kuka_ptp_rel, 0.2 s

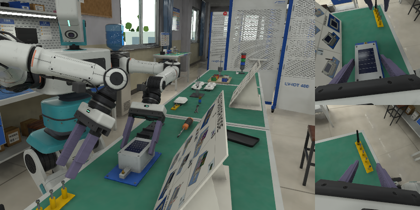R joints 116 31 -122 90 -82 106 154, 466 -327 102, -15 -56 -81, -97 26 0, 64. L joints 86 29 -91 102 -92 45 -3, 484 -75 55, 18 -65 -74, -97 -26 -1, 94. Torso joints 254. Base. Camera 959 -608 427, -57 77 -29, 81 59 1

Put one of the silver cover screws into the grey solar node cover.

R: PTP_REL {A1 2.02, A2 4.24, A3 0.77, A4 7.67, A5 -3.97, A6 -3.58, A7 -6.15}
R: GRIP(23.8)
L: PTP_REL {A1 1.92, A2 0.06, A3 1.43, A4 0.39, A5 1.85, A6 1.98, A7 0.36}
